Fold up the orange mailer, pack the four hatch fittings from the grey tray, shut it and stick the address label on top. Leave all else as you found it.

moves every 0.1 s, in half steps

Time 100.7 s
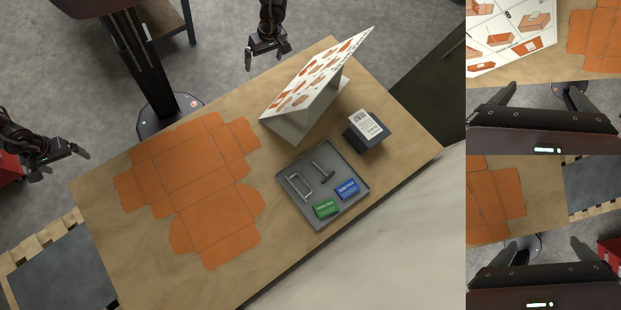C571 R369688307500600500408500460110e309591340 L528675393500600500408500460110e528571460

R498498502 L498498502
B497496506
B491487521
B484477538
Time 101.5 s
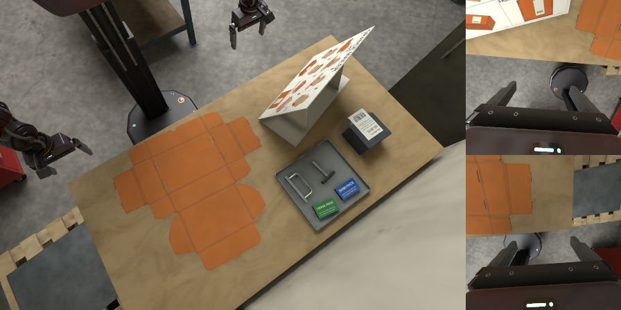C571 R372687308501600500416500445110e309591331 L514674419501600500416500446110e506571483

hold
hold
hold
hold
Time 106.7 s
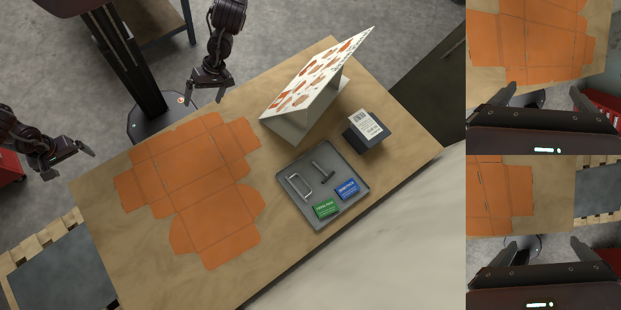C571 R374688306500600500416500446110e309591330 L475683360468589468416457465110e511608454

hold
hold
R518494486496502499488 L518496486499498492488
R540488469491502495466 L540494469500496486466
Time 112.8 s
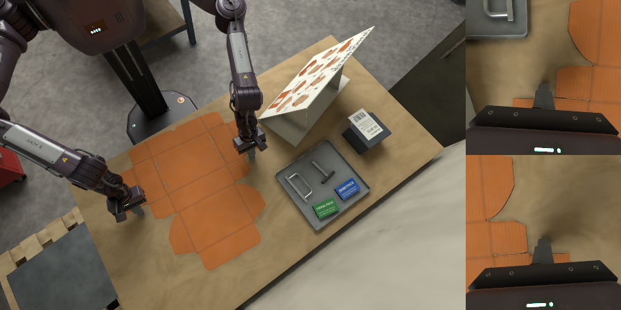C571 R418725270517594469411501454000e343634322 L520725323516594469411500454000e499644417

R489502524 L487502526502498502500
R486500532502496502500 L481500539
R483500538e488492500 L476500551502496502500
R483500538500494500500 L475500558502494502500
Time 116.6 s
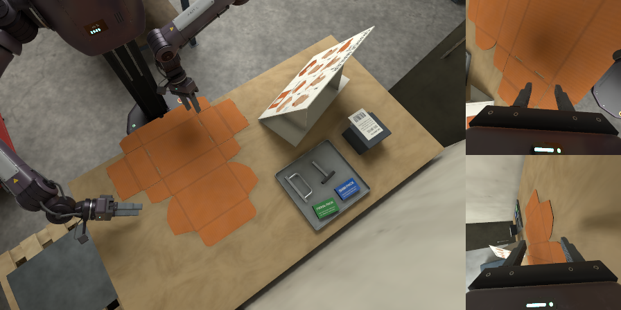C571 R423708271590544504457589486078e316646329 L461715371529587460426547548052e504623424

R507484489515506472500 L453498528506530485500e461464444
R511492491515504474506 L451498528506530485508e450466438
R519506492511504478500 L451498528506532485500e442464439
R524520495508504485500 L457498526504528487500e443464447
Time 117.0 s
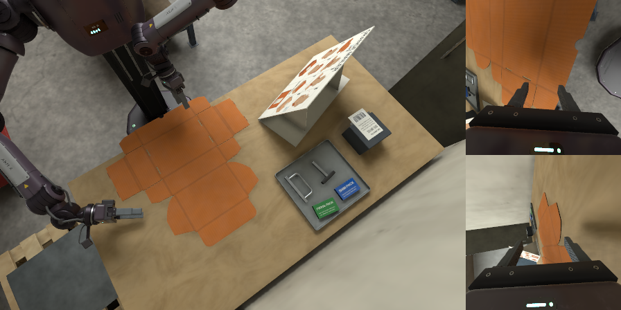C571 R426708269596526505474596497085e319654330 L451715377529585457445552566060e493615410

R526532501505502491500 L465498523505522489500e440466453
R521526503 L476500515503516494500e454476469
R511512505 L489500509
hold
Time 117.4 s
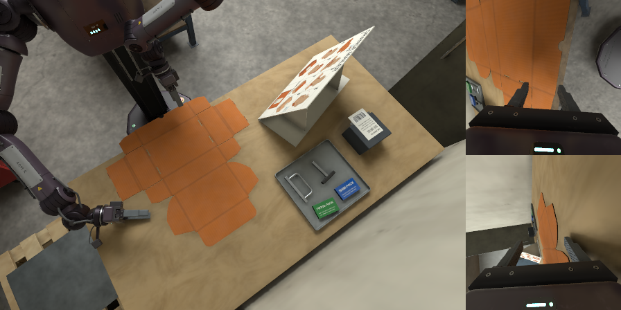C571 R429713269597524505476597499085e325659330 L446715379528585455454553571060e483610403

hold
hold
hold
hold
R500494502 L500498502
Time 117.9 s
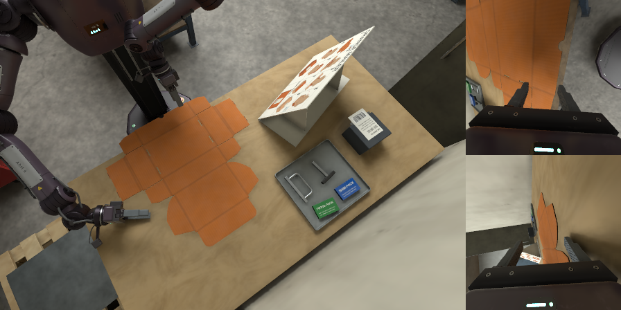C571 R430713269597524505476597499085e325659330 L447715379528585456453553571060e484610403

hold
hold
hold
L499514504498500498500
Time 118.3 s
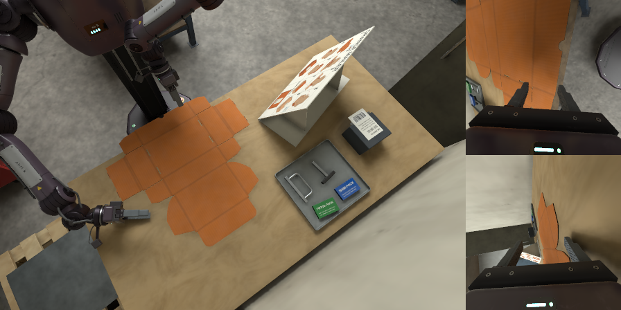C571 R430712269597524505476597499085e325659330 L447715379528585455453553571060e484610403

L498532502496500497500
L500546502496500497500
L502552500494500497500
L507542493491500495500
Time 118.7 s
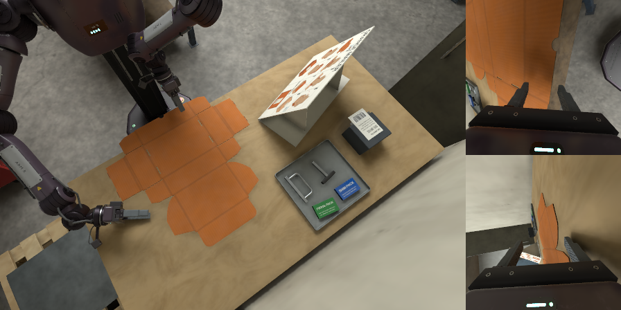C571 R430712268597524505476597499085e325659330 L447725378531582452455557569060e480618398

L510528487491500495500
L512514482491500495500
L514502482493500495500e496502497
L507498491496500497500e496494499
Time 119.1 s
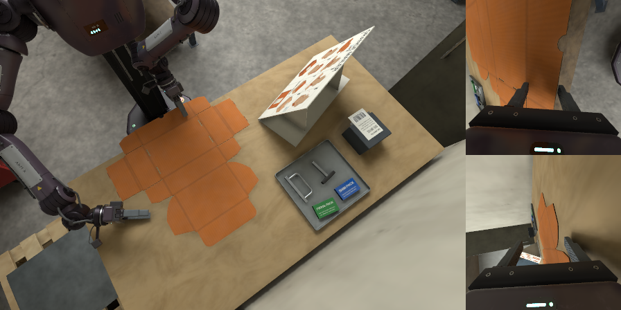C571 R430712269597524505476597499085e325659330 L450728374534578447458563565060e477622395

L502498498
hold
L500498504500500500474
hold
L499500504
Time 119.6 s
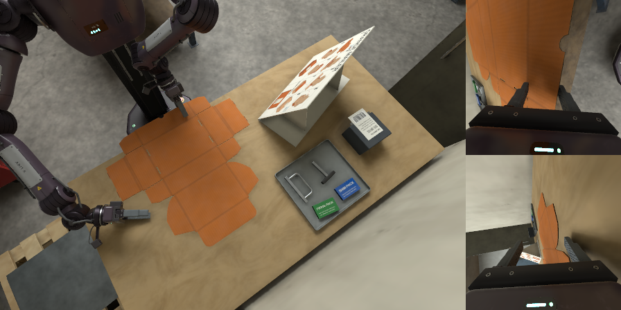C571 R430712269597524505476597499085e325659330 L450728373534578447458563565060e477622395

hold
hold
R500498504
L500500504500500502490
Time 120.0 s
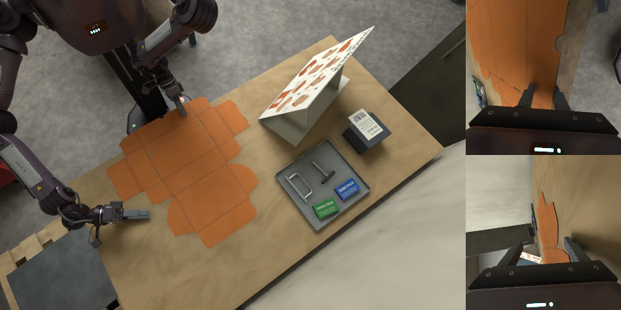C571 R430712269597524505476597499085e325659330 L450728373534577447458564565036e477622395

L499496504
L499498506500500500490
L497494506500500500490e489492495
L497490506500498500490e481482492
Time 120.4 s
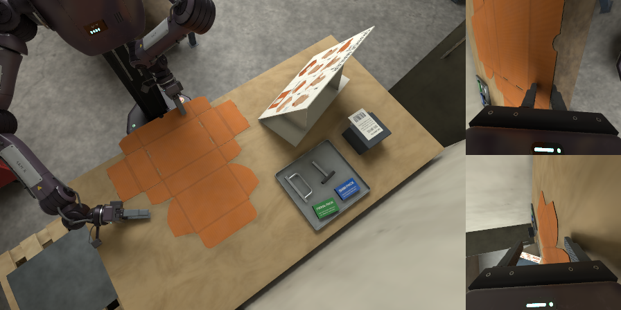C571 R430712269597524505476597499085e325659330 L450726373535575444459566563026e474621394

L497486506500498500490e481478494
L499486506500500498490e483478496
L500484504498500498490e488476498
L502480502498500498491e486472500
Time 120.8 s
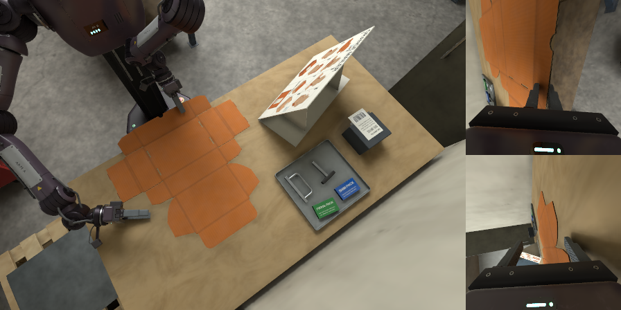C571 R430712269597524505476597499085e325659330 L450722373537573442460569561016e468618391

L504482500498500498492e488470501
L504484498498500500494e493470505
L504486498500500500495e497470506
L504490500e499476508
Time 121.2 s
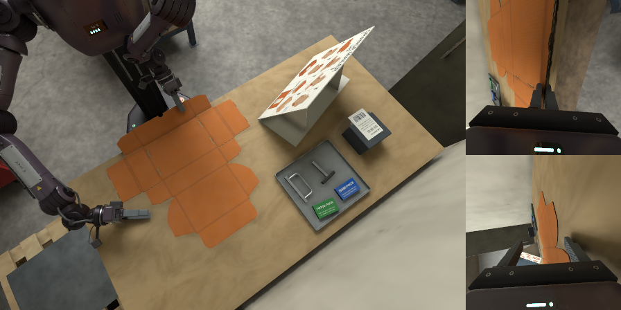C571 R430712269597524505476597499085e325659330 L451718372538570440462571559005e463612391

L502496502e503484508
L500498504500500502500
L500494504
L501492506499498506490
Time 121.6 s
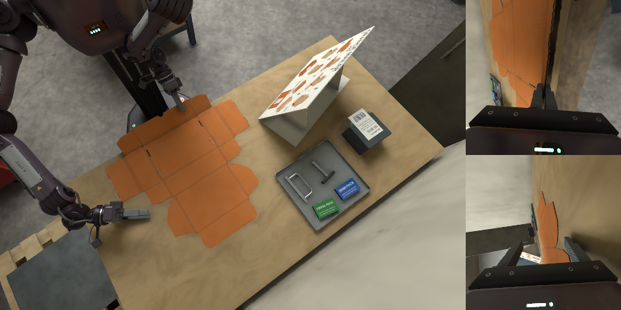C571 R430712269597524505476597499085e325659330 L451717371538570440462571559004e463610391

L503486506497498508500
L503484508495500511500
L503482508495500511500
R502498504 L503482508495498511500
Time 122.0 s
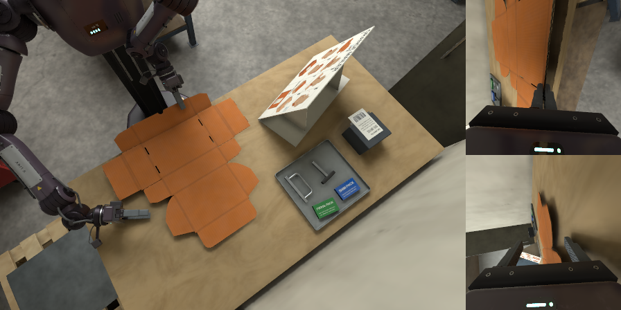C571 R430712269597524505476597499085e325659330 L452714372534570437458571556003e468606395

R517498504 L501484506495498511500
R535498504 L499488506
R553496505 L499494506499500504500
R563496504
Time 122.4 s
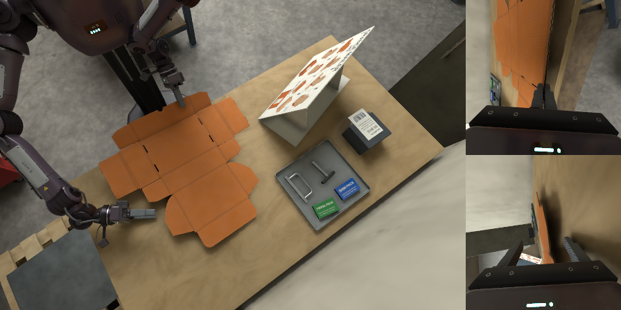C571 R437712269597524505476597499085e330660329 L452711372531570435454571554003e471603398

R567496506 L499500504
R565496506498500498500
R558496509496498497500 L496506502504500500500
R550496510493496493497 L494514503505500495500
